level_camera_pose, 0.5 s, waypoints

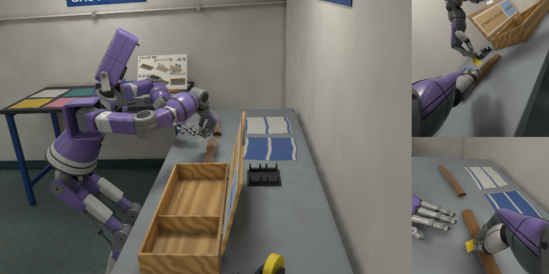R -57 648 1695, -36 93 4, 78 28 56, 0, tips 16 42 125, 21 52 126, 4 44 124, -13 47 122. L -169 727 1838, 18 97 -15, -77 23 59, 30, tips 55 -104 75, 27 -143 97, 4 -154 102, -17 -145 98. Base. Camera 1628, -2 37 93, 100 6 0
R486662674464593504578528556000t500500500i500500500m500500500r500500500 L458682709518597485423523559030t500500500i500500500m500500500r500500500 B500500500

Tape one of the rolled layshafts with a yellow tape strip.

R489670675464593504578528556000t503532483i498479490m501492495 L455689704523595479429531563030
